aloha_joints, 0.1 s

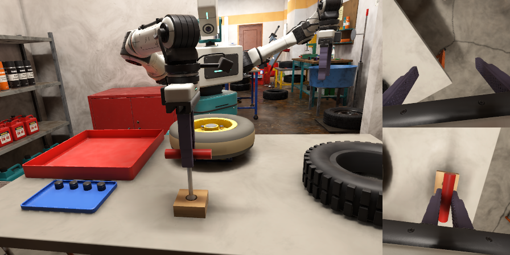R joints 115 45 -125 44 114 -92 130, 560 -495 975, 0 0 -100, 70 -71 0, 21. L joints 121 44 -97 87 -68 105 -114, 470 250 1078, 0 0 -100, -34 94 0, 128. Torso joints 303. Base. Camera 973 -776 1197, -78 55 -29, 59 80 -6
[2.120, 0.762, -1.698, 1.527, -1.184, 1.839, -1.998, 1.00, 2.015, 0.781, -2.181, 0.775, 1.989, -1.602, 2.270, 0.16, 0.303, 0.000, 0.000, 0.000]

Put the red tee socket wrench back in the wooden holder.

[2.120, 0.761, -1.698, 1.527, -1.184, 1.839, -1.998, 1.00, 2.012, 0.779, -2.181, 0.771, 1.989, -1.602, 2.270, 0.33, 0.303, 0.000, 0.000, 0.000]
